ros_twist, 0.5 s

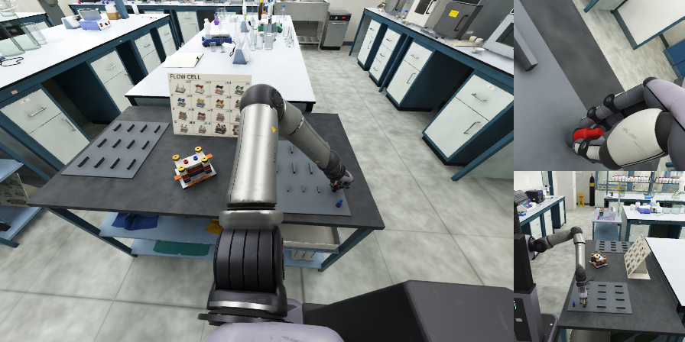R -228 -516 37, -1 0 -100, -97 -26 1, 8, tips 13 26 105, 21 47 106, 5 47 106, -8 34 55. Base. Head -86 49. Camera 54 -80 605, 5 -66 -75, -100 -7 0

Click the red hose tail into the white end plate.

twist: {linear: {x: 0.000, y: 0.000, z: 0.000}, angular: {x: 0.00, y: 0.00, z: 0.00}}
gripper: {position: 0.000}
thumb: {thumb_x: 0.000, thumb_y: 0.020, thumb_z: -0.005}
index: {index_x: -0.001, index_y: 0.002, index_z: -0.003}
middle: {middle_x: 0.000, middle_y: -0.008, middle_z: -0.003}
ring: {ring_x: 0.000, ring_y: 0.000, ring_z: -0.006}
cmd_vel: {linear: {x: 0.000, y: 0.000}, angular: {z: 0.000}}
head: {pan: 0.00, tilt: 0.00}
